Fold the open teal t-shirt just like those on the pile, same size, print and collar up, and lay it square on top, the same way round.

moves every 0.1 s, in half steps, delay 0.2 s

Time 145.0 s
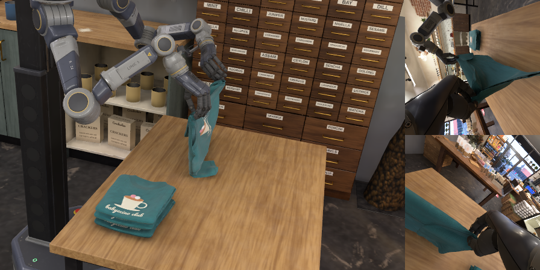C527 R508656590502600500597498475001t516542621i520559625m504559624r487555622l472556609e423647565 L530656677570564468542500591000t516457622i520441626m504447624r488448622l473447609e450646758

hold
hold
hold
hold
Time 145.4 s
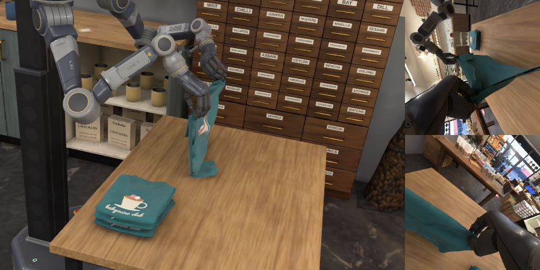C527 R508656590502600500597498475001t516542621i520559625m504559624r487555622l472556609e423647565 L530656677570564468542500591000t516457622i520441626m504447624r488448622l473447609e450646758

hold
hold
hold
hold
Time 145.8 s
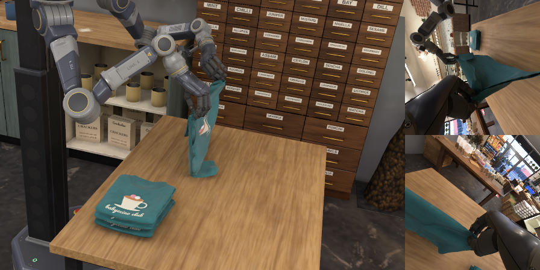C527 R508656590502600500597498475001t516542621i520559625m504559624r487555622l472556609e423647565 L530656677570564468542500591000t516457622i520441626m504447624r488448622l473447609e450646758

hold
hold
hold
hold
